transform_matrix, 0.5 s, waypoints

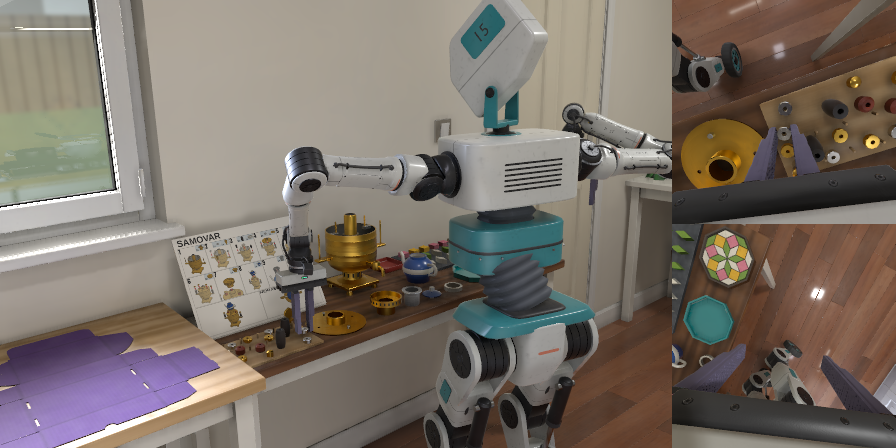R 220 -359 299, 0 0 -100, -85 -53 0, 128. L 230 509 34, 0 0 -100, -8 100 0, 23. Base. Camera -1276 957 730, 91 -33 -25, -35 -93 -4
right matrix: 0.529 -0.848 0.002 0.220 -0.848 -0.529 0.002 -0.359 -0.001 -0.003 -1.000 0.299; gripper: 0.128
left matrix: -0.997 -0.083 0.000 0.230 -0.083 0.997 0.001 0.509 0.000 0.001 -1.000 0.034; gripper: 0.023
base: 0.000 0.000 0.000

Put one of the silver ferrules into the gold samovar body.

right matrix: 0.529 -0.848 0.002 0.220 -0.848 -0.529 0.003 -0.360 -0.001 -0.004 -1.000 0.298
left matrix: -0.990 0.144 -0.002 0.312 0.144 0.990 0.001 0.380 0.002 0.000 -1.000 0.143; gripper: 0.000
